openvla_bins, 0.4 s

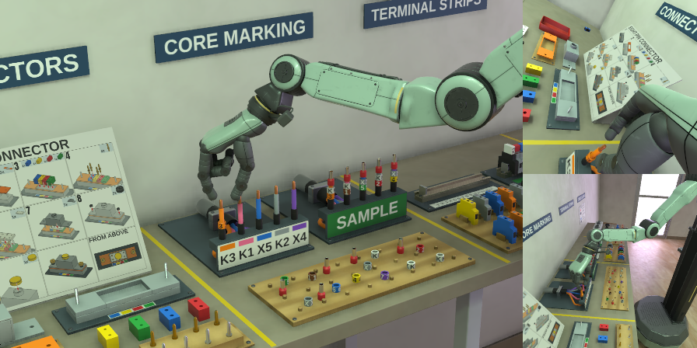R -72 34 1682, -3 94 33, -100 -4 1, 11, tips 19 34 148, 20 78 150, 9 52 82, -14 49 73. Base. Camera 804, -3 -93 -37

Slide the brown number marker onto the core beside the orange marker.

169 134 111 128 164 139 26 128 128 128 128 128 128 127 128 129 128 127 131 128 128 128
